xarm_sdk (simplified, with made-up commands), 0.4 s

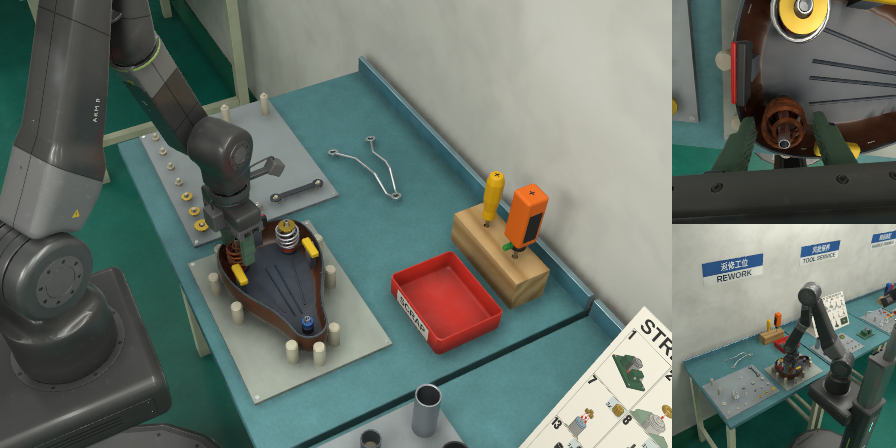R 365 96 83, -1 0 -100, 21 -98 0, 54. Base. Camera 145 -737 1002, 31 63 -72, 89 -45 -1
arm.set_servo_cartesian([364.6, 96.4, 82.5, 179.8, 0.4, 12.2])
arm.set_gripper_position(417)
base.move(0.0, 0.0, 0.0)

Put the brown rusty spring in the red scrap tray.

arm.set_servo_cartesian([364.7, 96.5, 82.6, 179.8, 0.4, 12.2])
arm.set_gripper_position(231)
base.move(-0.1, -0.2, 0.0)
